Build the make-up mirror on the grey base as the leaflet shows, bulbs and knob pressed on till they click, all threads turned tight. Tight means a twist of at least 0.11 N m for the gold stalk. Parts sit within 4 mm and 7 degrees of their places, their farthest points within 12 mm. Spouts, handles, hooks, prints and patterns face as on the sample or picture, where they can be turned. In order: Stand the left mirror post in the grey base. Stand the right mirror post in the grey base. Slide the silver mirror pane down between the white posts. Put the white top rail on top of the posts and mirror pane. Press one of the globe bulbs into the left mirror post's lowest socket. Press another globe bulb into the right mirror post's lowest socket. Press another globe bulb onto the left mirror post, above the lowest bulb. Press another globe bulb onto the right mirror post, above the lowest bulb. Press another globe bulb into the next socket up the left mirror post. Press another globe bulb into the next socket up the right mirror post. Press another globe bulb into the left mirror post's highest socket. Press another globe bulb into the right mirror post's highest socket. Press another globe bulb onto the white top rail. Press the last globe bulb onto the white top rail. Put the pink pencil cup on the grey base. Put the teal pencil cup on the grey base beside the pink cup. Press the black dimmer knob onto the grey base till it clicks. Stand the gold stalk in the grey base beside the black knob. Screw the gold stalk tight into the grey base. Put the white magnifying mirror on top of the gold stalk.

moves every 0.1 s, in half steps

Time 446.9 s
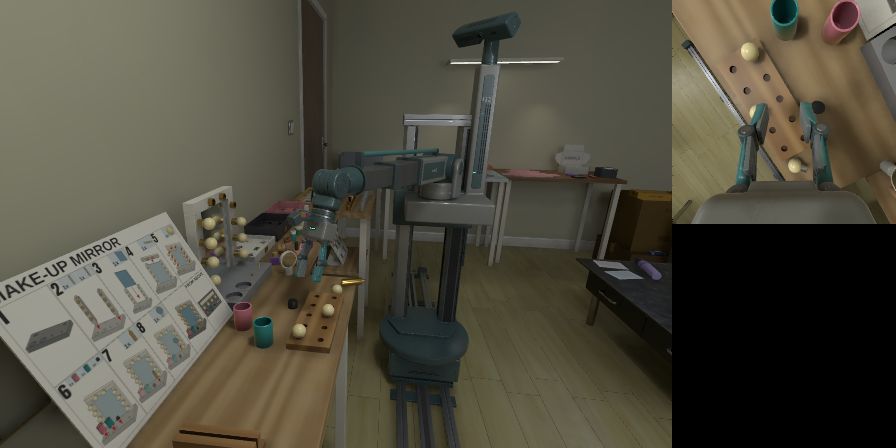C517 R487596449478591465419503558039e514546490

R576548485493460510500
R553532490495472507500
R530518494496484504500
R514508498
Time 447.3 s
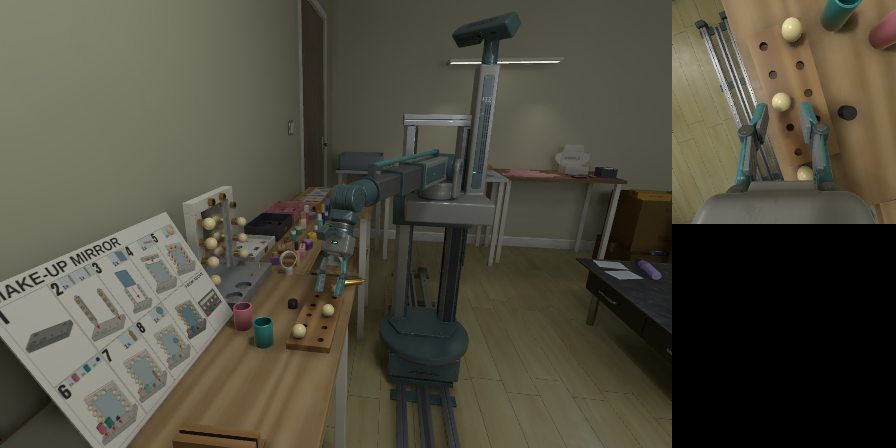C517 R497603447481588457409500541039e522553492

hold
R501502499
hold
hold
R500510497
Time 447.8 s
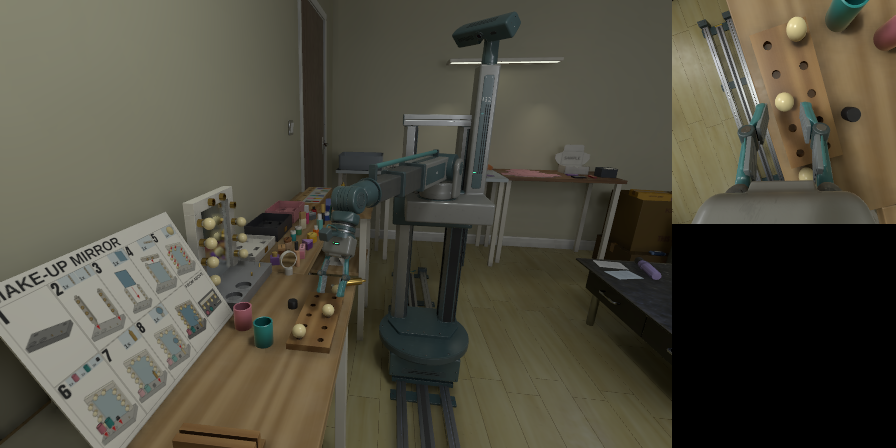C517 R498604447481588457408500540039e522553493

R497522494
R495540488
R494550484
R494548484
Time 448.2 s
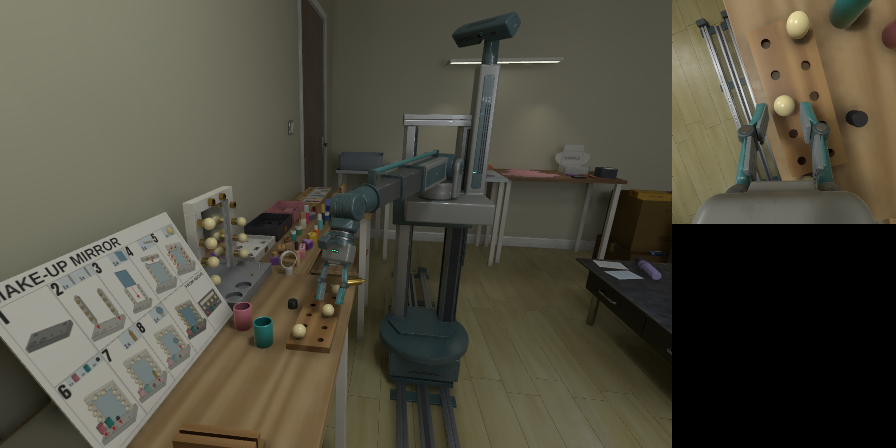C517 R497609445481588457408500540039e522558491

R495540488
R497524494
R499510496500500500461
R500502500
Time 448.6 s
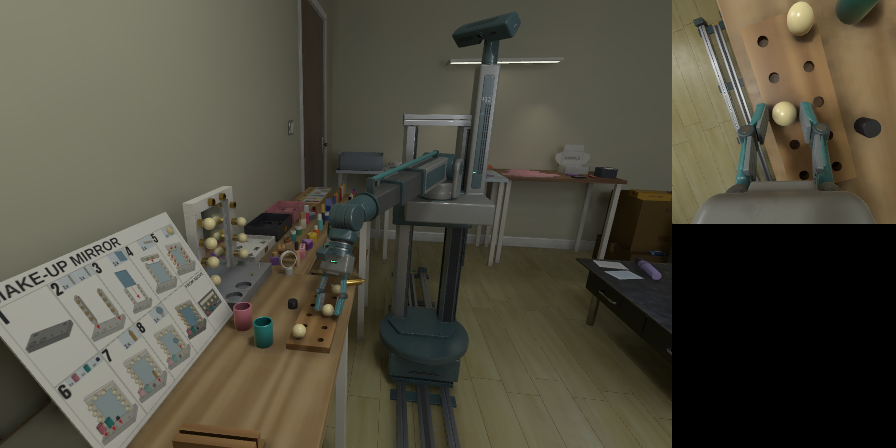C517 R497614444481588457408500540039e521563490

hold
hold
R500500500
hold
